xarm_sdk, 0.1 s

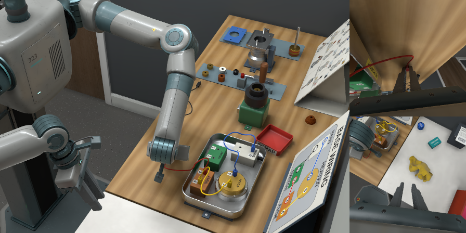R 526 -322 211, 28 13 -95, 39 -92 -1, 27. L 539 78 19, -21 64 -74, -95 -32 0, 11. Base. Camera 1068 -912 1245, -34 64 -69, 89 46 0
right.set_servo_cartesian([525.6, -321.9, 211.4, -179.5, -18.1, 23.0])
right.set_gripper_position(179)
left.set_servo_cartesian([538.6, 78.5, 18.8, 179.9, 42.1, -71.6])
left.set_gripper_position(74)
base.move(0.0, 0.0, 0.0)

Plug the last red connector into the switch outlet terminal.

right.set_servo_cartesian([525.5, -322.0, 211.3, -179.5, -18.1, 23.0])
left.set_servo_cartesian([538.6, 78.0, 19.0, 179.7, 42.0, -71.7])
left.set_gripper_position(0)
base.move(0.0, 0.1, 0.0)
